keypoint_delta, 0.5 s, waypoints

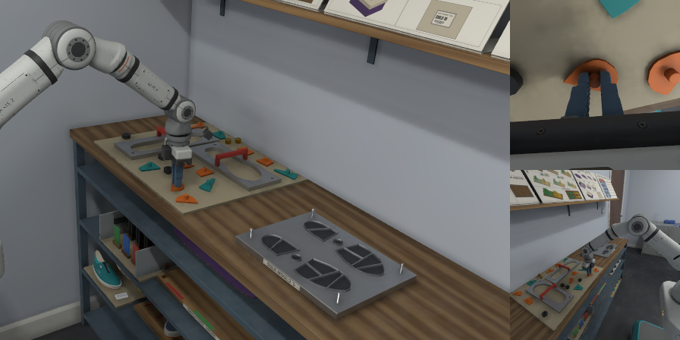R -166 733 1514, -1 100 1, 43 1 -90, 12. Base. Camera 763, 4 41 91, 100 -9 0

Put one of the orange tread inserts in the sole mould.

R538432461498500485501500516
